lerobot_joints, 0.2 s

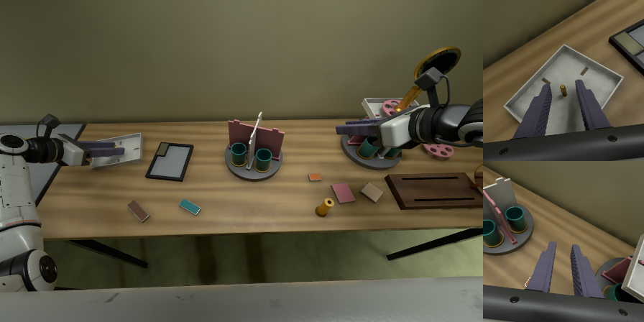R joints 108 82 -123 122 -116 32 27, 515 -294 184, 66 32 -68, 43 -90 0, 25. L joints 24 23 23 69 49 -78 119, 592 425 28, 60 -37 -71, -53 -85 0, 40. Torso joints 383. Base. Camera 143 -2 562, 58 -2 -81, -3 -100 0
{"right_j1.pos": 108.2, "right_j2.pos": 82.3, "right_j3.pos": -123.0, "right_j4.pos": 122.0, "right_j5.pos": -115.7, "right_j6.pos": 31.5, "right_j7.pos": 26.7, "right_grip.pos": 19, "left_j1.pos": 23.5, "left_j2.pos": 23.5, "left_j3.pos": 23.3, "left_j4.pos": 69.4, "left_j5.pos": 49.4, "left_j6.pos": -78.2, "left_j7.pos": 118.7, "left_grip.pos": 31, "t1.pos": 382.9, "forward.pos": 0.0, "left.pos": 0.0, "turn_left.pos": 0.0}

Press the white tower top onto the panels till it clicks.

{"right_j1.pos": 108.2, "right_j2.pos": 82.3, "right_j3.pos": -123.0, "right_j4.pos": 122.0, "right_j5.pos": -115.7, "right_j6.pos": 31.5, "right_j7.pos": 26.7, "right_grip.pos": 19, "left_j1.pos": 23.8, "left_j2.pos": 23.0, "left_j3.pos": 22.9, "left_j4.pos": 68.7, "left_j5.pos": 49.0, "left_j6.pos": -77.4, "left_j7.pos": 118.5, "left_grip.pos": 18, "t1.pos": 382.9, "forward.pos": 0.0, "left.pos": 0.0, "turn_left.pos": 0.0}
